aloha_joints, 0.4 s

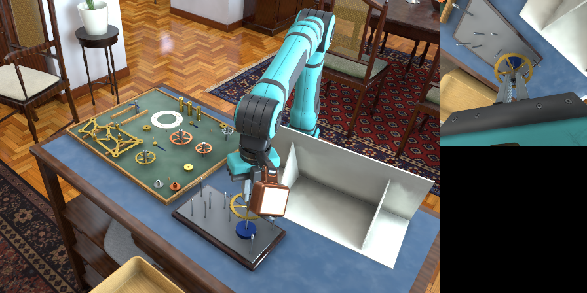R joints -11 16 78 0 86 -39, 809 153 158, 0 1 -100, -77 64 0, 11. Base. Camera 1415 454 820, -66 -43 -61, -56 83 3
[-0.201, 0.283, 1.356, 0.005, 1.496, -0.674, 0.10, 0.000, 0.000, 0.000]

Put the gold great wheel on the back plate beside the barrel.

[-0.200, 0.282, 1.381, 0.005, 1.472, -0.674, 0.00, 0.000, 0.000, 0.000]
